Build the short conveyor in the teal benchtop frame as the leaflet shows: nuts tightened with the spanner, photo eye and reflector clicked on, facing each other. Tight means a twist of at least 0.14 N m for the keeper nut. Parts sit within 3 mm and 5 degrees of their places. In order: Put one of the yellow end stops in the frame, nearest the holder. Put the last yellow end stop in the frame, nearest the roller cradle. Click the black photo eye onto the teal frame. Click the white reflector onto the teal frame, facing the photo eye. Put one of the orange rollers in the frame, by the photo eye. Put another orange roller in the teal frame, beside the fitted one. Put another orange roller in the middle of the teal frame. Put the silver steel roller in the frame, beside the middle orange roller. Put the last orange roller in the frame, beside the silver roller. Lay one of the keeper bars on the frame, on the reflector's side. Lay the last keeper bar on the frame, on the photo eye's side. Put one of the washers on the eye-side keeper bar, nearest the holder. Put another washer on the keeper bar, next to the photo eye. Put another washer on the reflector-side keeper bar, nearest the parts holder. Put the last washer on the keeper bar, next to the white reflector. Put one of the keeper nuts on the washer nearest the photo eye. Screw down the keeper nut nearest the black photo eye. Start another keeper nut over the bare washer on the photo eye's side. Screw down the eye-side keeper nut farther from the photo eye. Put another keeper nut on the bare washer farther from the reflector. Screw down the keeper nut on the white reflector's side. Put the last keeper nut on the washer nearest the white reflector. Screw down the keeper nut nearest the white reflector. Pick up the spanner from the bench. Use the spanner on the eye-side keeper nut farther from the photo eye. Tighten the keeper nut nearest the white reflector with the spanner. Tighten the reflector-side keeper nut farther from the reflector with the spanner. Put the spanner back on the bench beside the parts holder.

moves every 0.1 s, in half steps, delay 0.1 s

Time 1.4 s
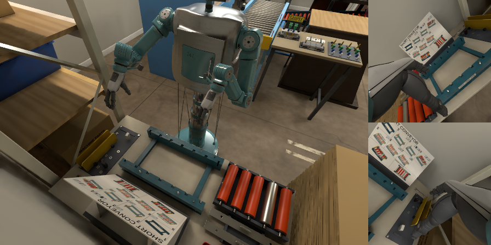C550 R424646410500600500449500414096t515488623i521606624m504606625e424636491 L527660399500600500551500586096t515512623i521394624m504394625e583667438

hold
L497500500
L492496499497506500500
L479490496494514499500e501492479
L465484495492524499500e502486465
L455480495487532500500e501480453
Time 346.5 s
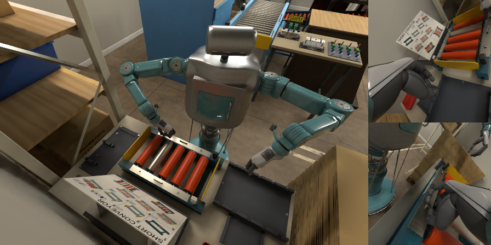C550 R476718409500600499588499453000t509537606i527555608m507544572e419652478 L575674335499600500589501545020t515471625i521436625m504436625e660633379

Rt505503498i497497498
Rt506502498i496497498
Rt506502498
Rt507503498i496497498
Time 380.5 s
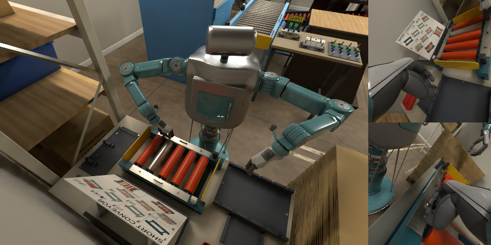C550 R475718408500600499588499453002t517534607i518557609m507544572e420653478 L575674335499600500589501545020t515471625i521436625m504436625e660633379

Rt499498500i502503500
Rt493500500i506501500
Rt489502500i510497500
Rt489503500
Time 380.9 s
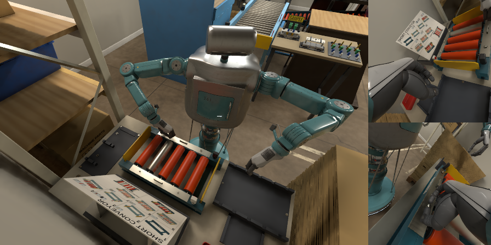C550 R476718409500600499588499453007t517531606i521562608m507544572e420653478 L575674335499600500589501545020t515471625i521436625m504436625e660633379

Rt495503500i504495500
Rt501505499i499494499
Rt504507499i496493498
Rt505505499i496494498
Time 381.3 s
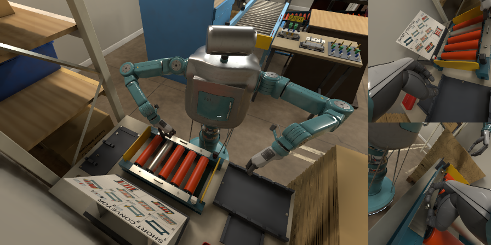C550 R476718409500600499588499453000t508535606i528556608m507544572e420653478 L575674335499600500589501545020t515471625i521436625m504436625e660633379

hold
Rt505503498i497496498
Rt505503498i496497498
Rt507503498
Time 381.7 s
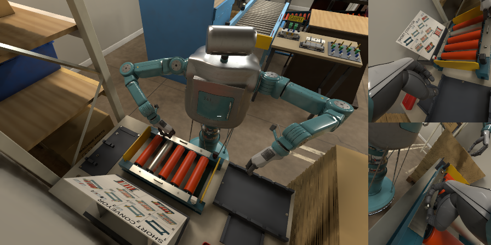C550 R476718409500600499588499453000t510536606i526555608m507544572e420652478 L575674335499600500589501545020t515471625i521436625m504436625e660633379

Rt508503498i496497497
Rt508504498i496496497
Rt508504498
hold
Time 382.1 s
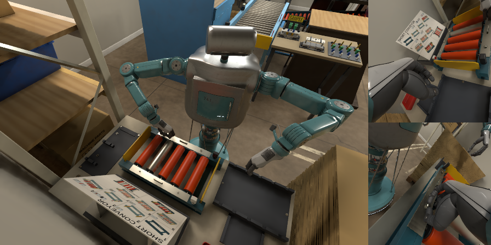C550 R475718408500600499588499453001t514535607i521557609m507544572e420653478 L575674335499600500589501545020t515471625i521436625m504436625e660633379

Ri499495498
Rt505502498i499498498
Rt505499499i499503500
Rt504497499i499505500
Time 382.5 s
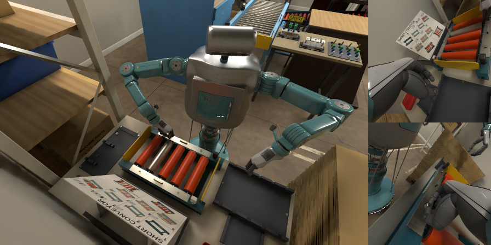C550 R475718408500600499588499453002t517534607i518558608m507544572e420653478 L575674335499600500589501545020t515471625i521436625m504436625e660633379

hold
Rt500498500i500502500
Rt499500500i501501500
Rt498500500
Rt500499500i499500500
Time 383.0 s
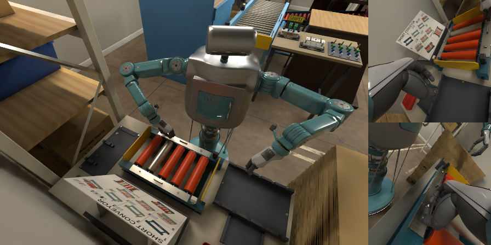C550 R476718409500600499588499453007t519531606i518562608m507544572e420653478 L575674335499600500589501545020t515471625i521436625m504436625e660633379

Rt499499500i499501499m500500502
Rm500500503
Rt498501501i500498500
Rt499505501i501495500
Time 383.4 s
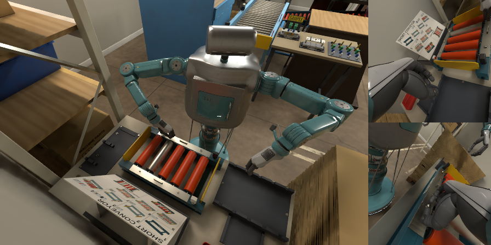C550 R476718409500600499588499453008t518530606i518563608m507544574e420653478 L575674335499600500589501545020t515471625i521436625m504436625e660633379

hold
Rt500499500i501495500
Rt500500499i500498499
Rt501510494i501491494m500500498
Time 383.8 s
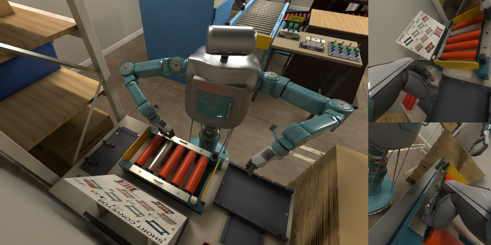C550 R476718409500600499588499453005t517531607i519559609m507544574e420652478 L575674335499600500589501545020t515471625i521436625m504436625e660633379

Rt502519490i503484489m500500497
Rt503522487i504481487m500500497
Rm500500497
Rt503523486i504479486m500500497
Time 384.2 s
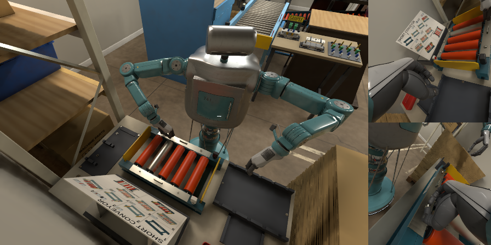C550 R476718409500600499588499453003t518533606i519558608m507544571e420652478 L575674335499600500589501545020t515471625i521436625m504436625e660633379

Rm500500497
Rm500500497
hold
Ri504479485m500500497
R500502500
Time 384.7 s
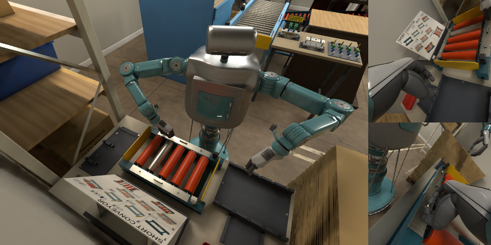C550 R476718409500600499588499453003t518533607i519558608m507544567e420652478 L575674335499600500589501545020t515471625i521436625m504436625e660633379

R500500500m500500497
hold
hold
Rm500501498
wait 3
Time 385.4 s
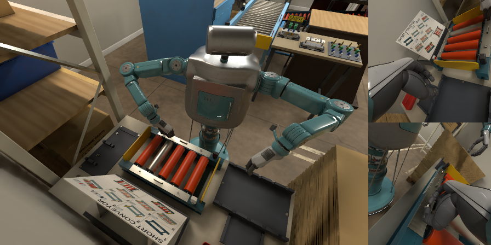C550 R476718409500600499588499453003t518533607i519558609m507545562e420652478 L575674335499600500589501545020t515471625i521436625m504436625e660633379

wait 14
R500500500500502500500
R500500500500506500500
R500500500500508500500
R500502500500508500500
R500502500500508500500
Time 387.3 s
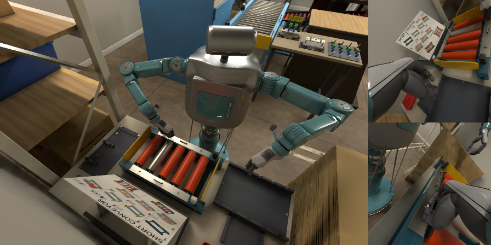C550 R476718409500600499586499450003t517534607i519558609m507545562e419652479 L575674335499600500589501545020t515471625i521436625m504436625e660633379

R500500500500508500500
R500500500500508500500
R500502500500508500500
R499502498500508500500
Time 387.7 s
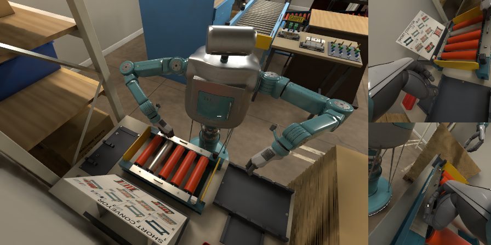C550 R476718409501600499583499445003t517534607i519558609m507545562e419651480 L575674335499600500589501545020t515471625i521436625m504436625e660633379

R499500498500508500500
R499500498500508500500
R499502498500508500500
R500502500500506500500
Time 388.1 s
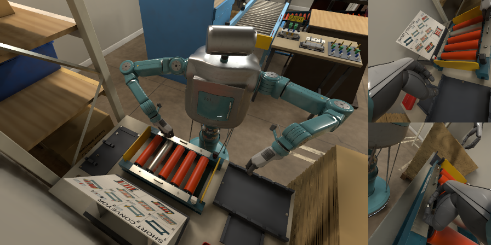C550 R475718409501600499580499440003t516534607i519558609m507545562e419650481 L575674335499600500589501545020t515471625i521436625m504436625e660633379

R500500500500504500500
hold
R500502500500502500500
hold
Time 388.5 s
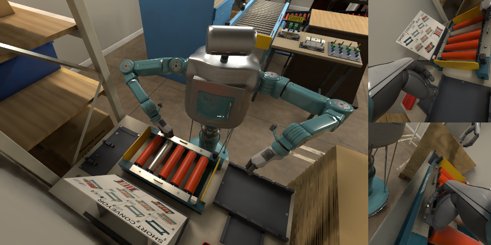C550 R475718409501600499578499437003t516534607i519558609m507545562e419650481 L575674335499600500589501545020t515471625i521436625m504436625e660633379

R500500500500502500500
R500500500500504500500
hold
R500502500500504500500
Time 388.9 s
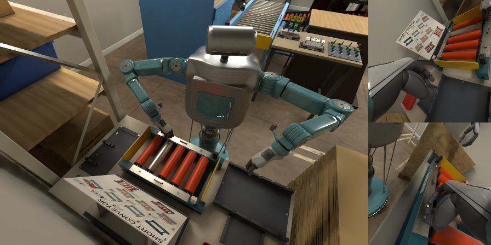C550 R475718409501600499577499436003t516534607i519558609m507545562e419650481 L575674335499600500589501545020t515471625i521436625m504436625e660633379

R499502498500506500500
R499500498500506500500
R500500500500508500500
R500502500500508500500
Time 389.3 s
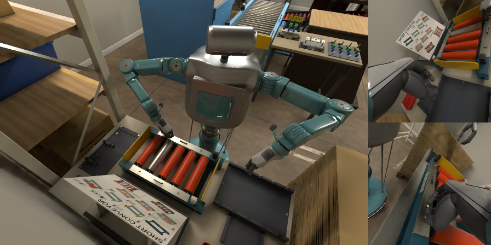C550 R475718409501600499574499433003t516534607i519557609m507545562e419650482 L575674335499600500589501545020t515471625i521436625m504436625e660633379

R500502500500508500500
R499500498500508500500t506523485
R499500498500508500500
R500500500500508500500
